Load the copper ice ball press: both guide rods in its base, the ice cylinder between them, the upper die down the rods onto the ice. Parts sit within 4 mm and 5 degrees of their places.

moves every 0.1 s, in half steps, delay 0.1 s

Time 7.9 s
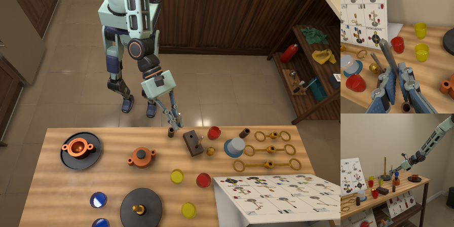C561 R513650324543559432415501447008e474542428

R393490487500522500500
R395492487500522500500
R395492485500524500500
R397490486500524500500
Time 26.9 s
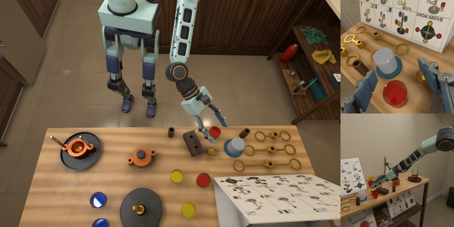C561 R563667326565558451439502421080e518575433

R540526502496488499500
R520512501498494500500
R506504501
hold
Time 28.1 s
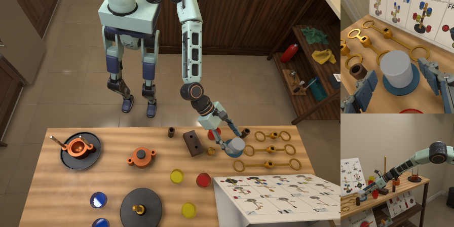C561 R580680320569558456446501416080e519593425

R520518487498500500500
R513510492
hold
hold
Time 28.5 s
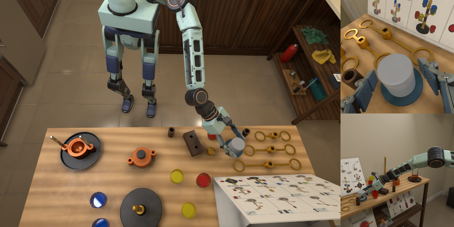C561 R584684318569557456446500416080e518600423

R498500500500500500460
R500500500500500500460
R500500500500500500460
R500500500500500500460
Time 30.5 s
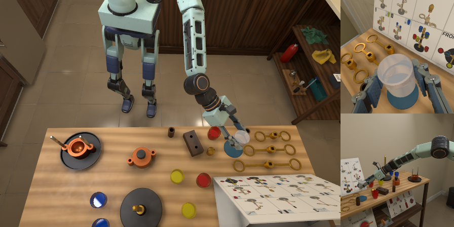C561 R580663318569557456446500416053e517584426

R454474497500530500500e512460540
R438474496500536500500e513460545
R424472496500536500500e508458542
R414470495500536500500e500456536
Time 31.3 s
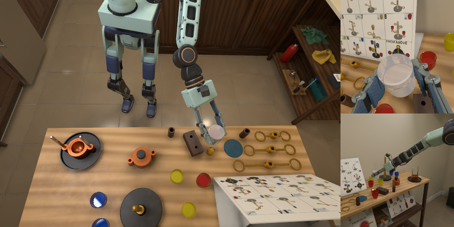C561 R549649315541557429413501450053e519566442

R408470494500538500500
R408470494500536500500
R410468494500536502500
R408468494500538502500
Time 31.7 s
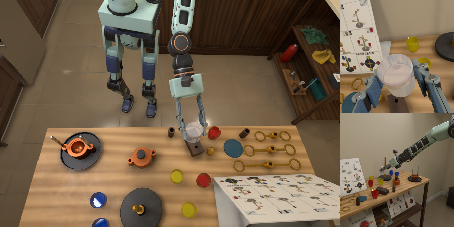C561 R530643314521557421403501476053e516558446

R408468496500538500500
R408470496502536500500
R410468496502536500500
R408468494500538500500
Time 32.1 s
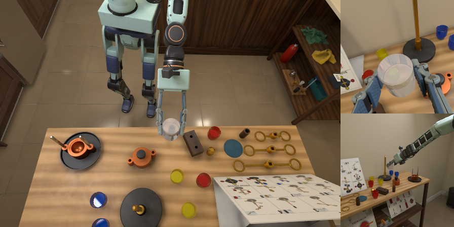C561 R510636314498558418400501503053e509550446

R412470496500536500500
R412470496500536500500
R417474497500538500500
R428482497500538500500
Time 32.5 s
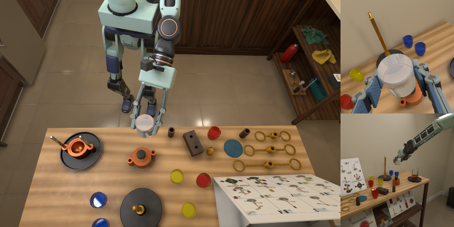C561 R490629313476558422405501531053e500545443

R438488496500536502500
R440492497500536502500
R444494497500536500500
R444496497500536500500
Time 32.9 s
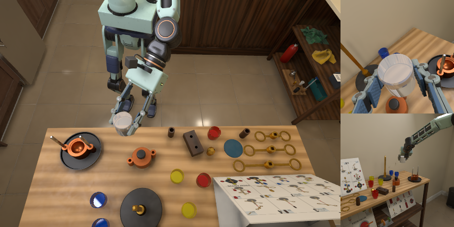C561 R475626312455558432417500556053e498547438

R436500498500530500500
R421504498500526500500
R409512498500524500500e473514463
R401520497500526500500e470518457
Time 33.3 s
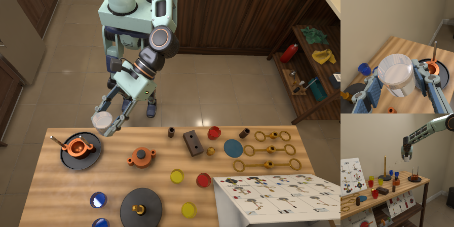C561 R458627312439559446434500575053e494552429

R400530494498528502500e473528451
R401538497498530502500e466534446
R407546498500530500500
R420546495500526500500
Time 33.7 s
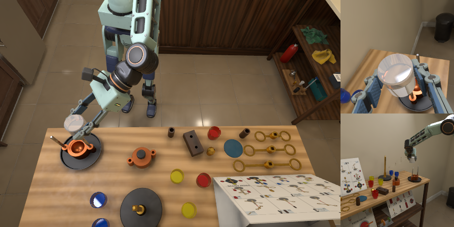C561 R439633311430558459450500586053e489557420

R442538497500520500500e466536458
R462526500500514500500
R480512501500508500500
hold
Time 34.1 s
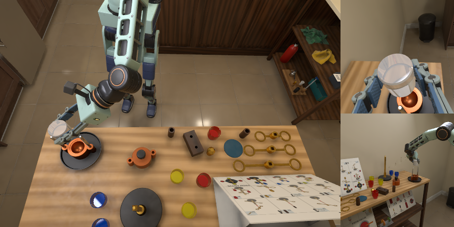C561 R426641310424558471465500593053e482565411

hold
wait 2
R500498500
hold
R500498500
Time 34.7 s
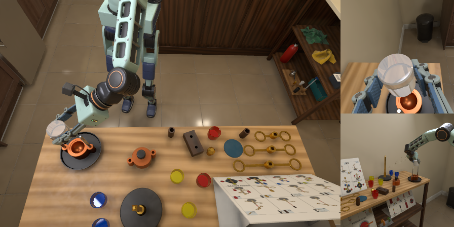C561 R425642310424558472466500594053e482565410

R500498500
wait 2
R500518500
R500538500
R500564498
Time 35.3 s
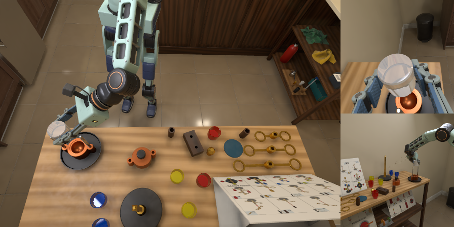C561 R425644310424558472466500594053e482566410

R502580500
R502586500498500500500
R502578500
R502558500
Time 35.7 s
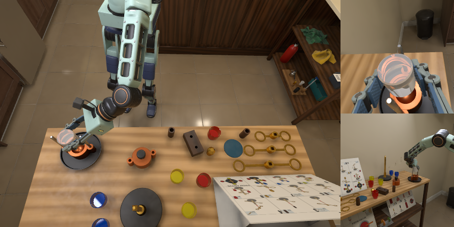C561 R425661310423558472466500594053e483575406

R500542500
R500528500
R500522502
R500518500
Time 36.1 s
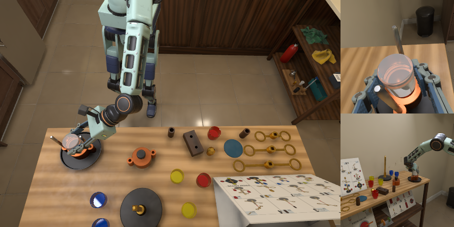C561 R425670310424558472466501594053e484581404

R500518500
R500512500
hold
hold
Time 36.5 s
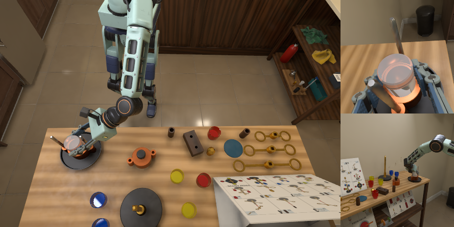C561 R425673310424558472466501594053e484583403

R500500500500502500517
hold
hold
hold
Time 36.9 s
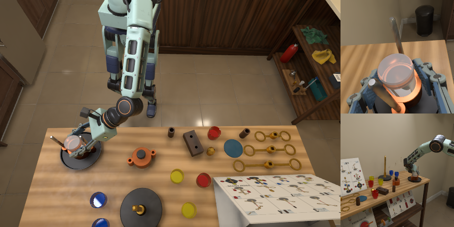C561 R425673310423558472467501594070e484584403

hold
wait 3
R506480503e509488507
R513456506
R521428507
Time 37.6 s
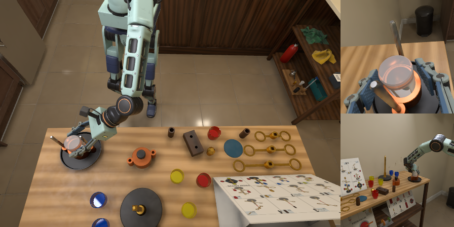C561 R426670311423558472467501594070e485583403

R527414508502498500500
R543420509502496498500
R563440510502492498500
R586472507502484498500
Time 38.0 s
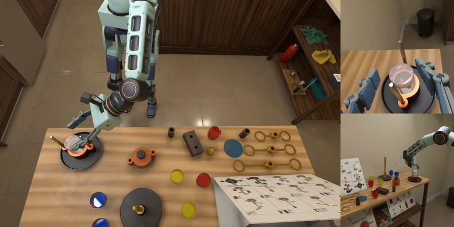C561 R434653313425559471464500593070e486571409

R596506505502478498490e542486531
R601522504500476498500e544496529
R603524504502478498500e538500526
R607522505503476496500e535500524
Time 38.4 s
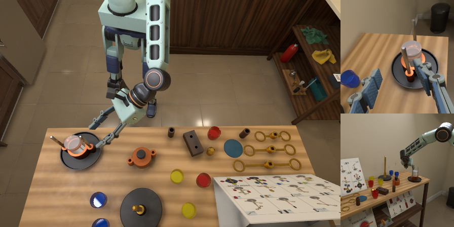C561 R455654314431560459449500586060e494566416

R605522504503476496500
R607524505503476496500
R605522504503476496500
R599522503503476496500
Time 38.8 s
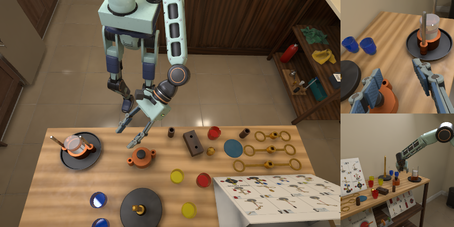C561 R478659314441563449435500576060e501566421

R590520504501478496500
R572516503500484498500
R550510504500488498500
R522504499e509502507
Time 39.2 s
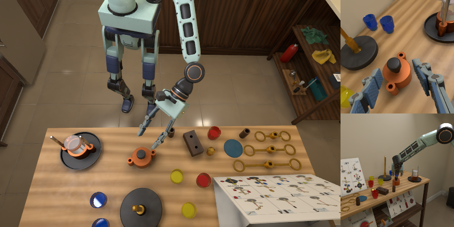C561 R495662315450564442425500566060e505568424

R506500499
hold
hold
R491510491
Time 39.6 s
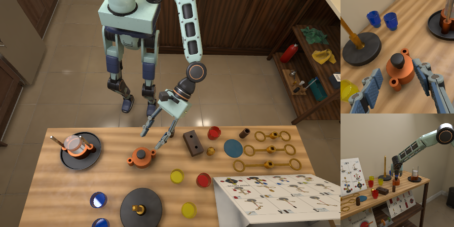C561 R497663315451564441424501565060e507568425

R483522481502500500500
R476534472
R473538467
R471538467
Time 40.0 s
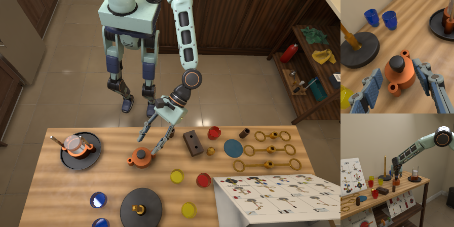C561 R493668311451565442424500565060e505572421

R472536469
R480528475
R485520481
R492510489
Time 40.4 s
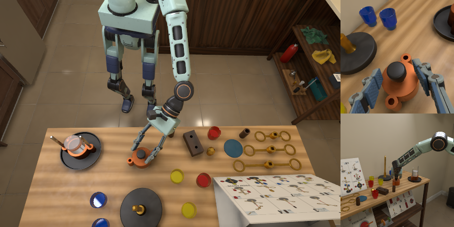C561 R488675305451565442424500565060e503579415

hold
hold
R500500500500500500460
R500500500500500500460
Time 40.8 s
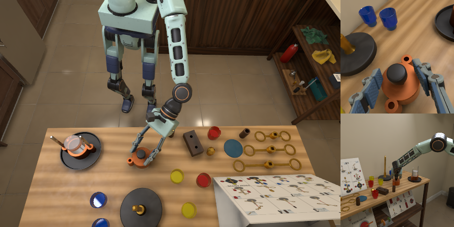C561 R487676304451565442424500565060e502580414

R500500500500500500460
R500500500500500500460
R500500500500500500464
hold
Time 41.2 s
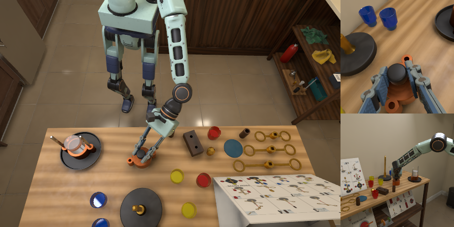C561 R487676304451565442424500565033e502581414

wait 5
R500502502
hold
hold
R500480500
R500456500
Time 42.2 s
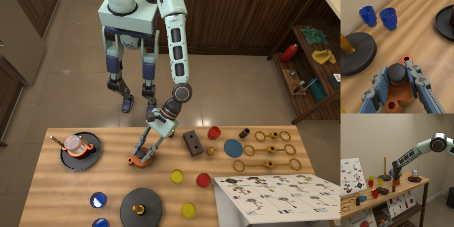C561 R487676304451565442424500565032e502580414

R498426500
R492414501e487446518
R482412499
R472418498498502500500
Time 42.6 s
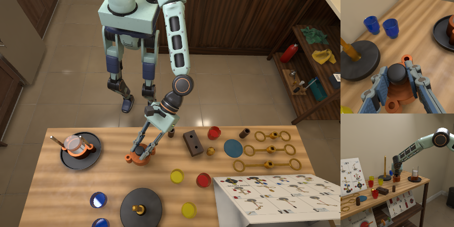C561 R486663304451565442424500565032e500572417

R450420496498512500500
R434424496500524500500
R420434493500528502500
R412442492500526502500
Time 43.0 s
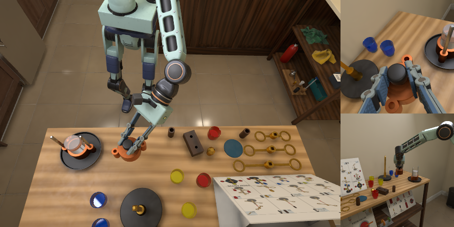C561 R476647303446565447430501571032e493563417

R410446494498524500500
R418450493498522500500
R440462497500516502500
R460474498500512502500e491508493
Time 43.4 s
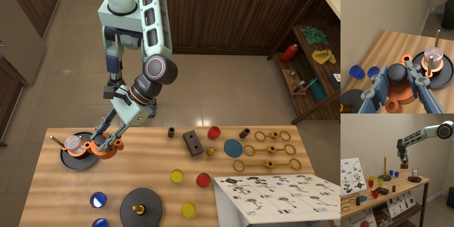C561 R458635302438565457444501583032e485562414

R482486499
hold
hold
hold
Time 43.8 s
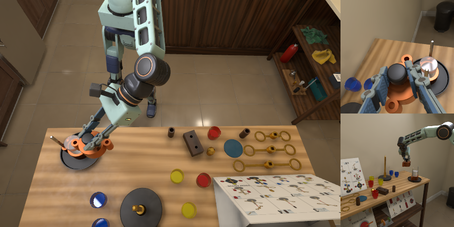C561 R452632301435565461448500586032e484563412

R478498509
R453496517
R429494525
R420496530
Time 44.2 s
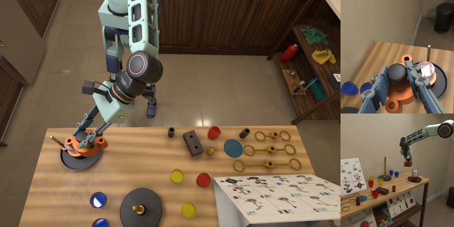C561 R445632303435565460448500585032e482561414

R418498530500500502500
R423500528
R440502523
R459506516
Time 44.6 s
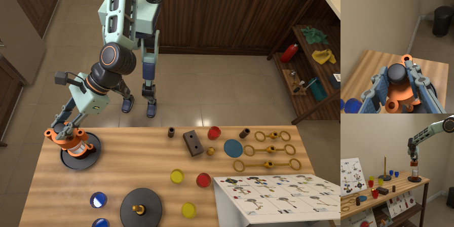C561 R428633309435564460448500585032e477553418

R483510507
R497512504
R502514500e511510494
R502514500
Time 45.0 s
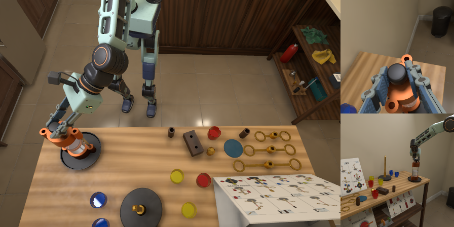C561 R425636311435564460448500585032e475552418

R502520500
R502528502
R500534502
R502536500
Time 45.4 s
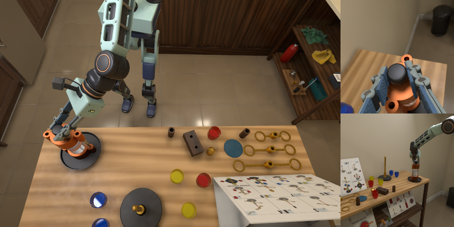C561 R425641310434564460448500586032e477555416

R502534502
R500526502
R500518502
R500512500
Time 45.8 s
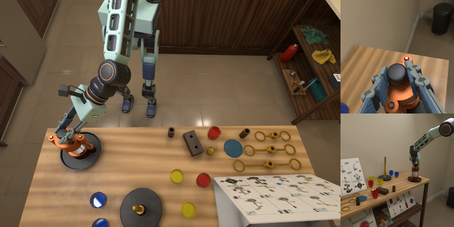C561 R425649310434564460448500585032e479559413

hold
hold
hold
R500504502500500500514
hold
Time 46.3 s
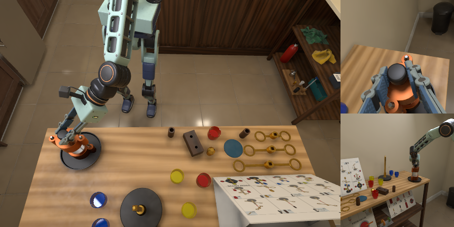C561 R425649310435564460448500585032e478559413

hold
hold
R506494503
R515482508
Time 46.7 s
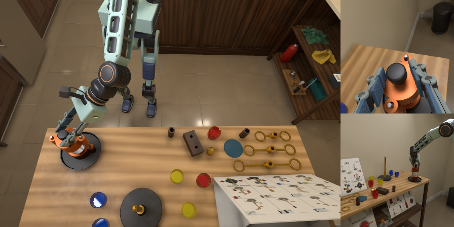C561 R425650311435564460448500585046e479559413

R528466517
R539450524
R548444528
R552440530
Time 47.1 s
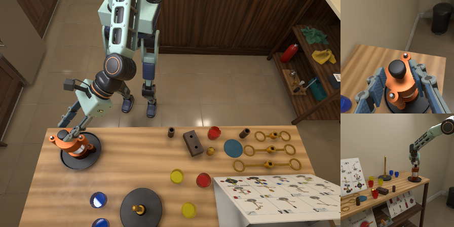C561 R431642315435564460448501585046e481552420

R552442532e516468541
R550444530
R541454525
R528468517
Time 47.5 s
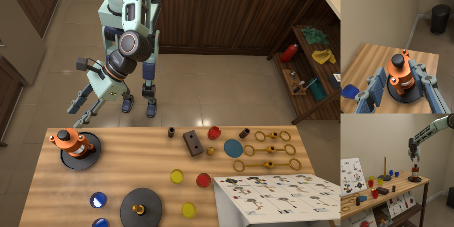C561 R441631320435564460448501585046e483546427

R515484508
hold
R502500500
hold
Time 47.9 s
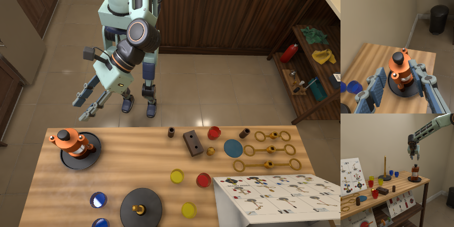C561 R446626323435564460448500585046e483544430

hold
hold
hold
hold
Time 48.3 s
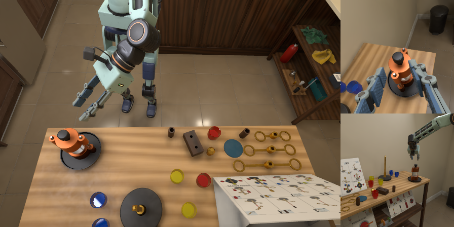C561 R446626323435564460448500585046e483544430

hold
hold
hold
hold
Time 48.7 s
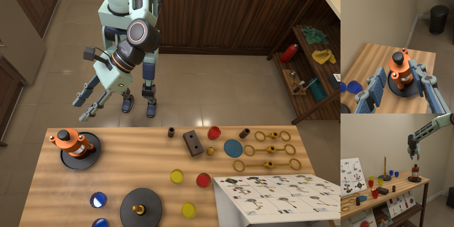C561 R446626323435564460448500585046e483544430

done
